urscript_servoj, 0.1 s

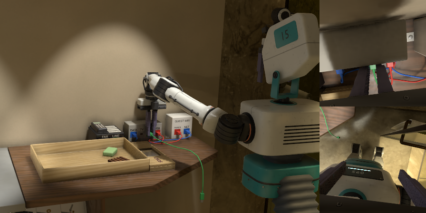R joints 154 18 -85 84 154 -114 84, 216 -50 359, 0 0 -100, 0 -100 0, 128. L joints -66 147 56 53 119 -87 16, 596 344 43, 0 0 -100, 5 -100 0, 15. Torso joints 204. Base. Camera -1368 1054 642, 91 -35 -22, -35 -94 4
servoj([2.6956, 0.3060, -1.4832, 1.4605, 2.6823, -1.9828, 1.4676]) # right
rq_move(0) # right
servoj([-1.1478, 2.5685, 0.9746, 0.9199, 2.0688, -1.5207, 0.2813]) # left
rq_move(226) # left
set_torso([0.204])
set_base([0.000, 0.000, 0.0000])

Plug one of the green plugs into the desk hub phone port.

servoj([-1.1472, 2.5677, 0.9740, 0.9217, 2.0696, -1.5243, 0.2820]) # left
rq_move(255) # left
set_base([0.000, 0.000, -0.0003])
